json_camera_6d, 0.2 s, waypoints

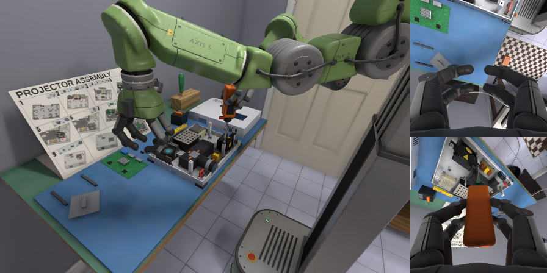R 84 -120 697, -55 74 39, 14 54 -83, 35, tips 18 -25 146, 18 26 145, -18 26 146, -18 -25 146. L -138 26 484, -6 84 54, 96 20 -22, 16, tips 18 16 131, 18 -16 131, -18 -16 130, -18 16 130. Base. Camera 506, 6 -84 -53
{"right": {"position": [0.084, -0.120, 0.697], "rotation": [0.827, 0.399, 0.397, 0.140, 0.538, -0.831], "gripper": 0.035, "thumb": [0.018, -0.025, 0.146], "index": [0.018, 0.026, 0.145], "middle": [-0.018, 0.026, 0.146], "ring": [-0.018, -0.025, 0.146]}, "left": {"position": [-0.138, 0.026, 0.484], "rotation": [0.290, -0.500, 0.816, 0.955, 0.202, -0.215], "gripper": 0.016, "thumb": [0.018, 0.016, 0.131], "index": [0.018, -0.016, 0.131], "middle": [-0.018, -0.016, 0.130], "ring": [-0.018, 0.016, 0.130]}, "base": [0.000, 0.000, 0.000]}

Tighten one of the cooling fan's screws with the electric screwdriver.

{"right": {"position": [0.084, -0.113, 0.702], "rotation": [0.829, 0.396, 0.394, 0.139, 0.537, -0.832], "gripper": 0.020, "thumb": [0.019, 0.004, 0.133], "index": [0.019, -0.015, 0.125], "middle": [-0.017, -0.015, 0.125], "ring": [-0.017, 0.016, 0.124]}, "left": {"position": [-0.139, 0.026, 0.484], "rotation": [0.290, -0.500, 0.816, 0.955, 0.202, -0.215], "gripper": 0.016, "thumb": [0.018, 0.016, 0.130], "index": [0.018, -0.016, 0.131], "middle": [-0.018, -0.016, 0.130], "ring": [-0.018, 0.016, 0.130]}, "base": [0.000, 0.000, 0.000]}
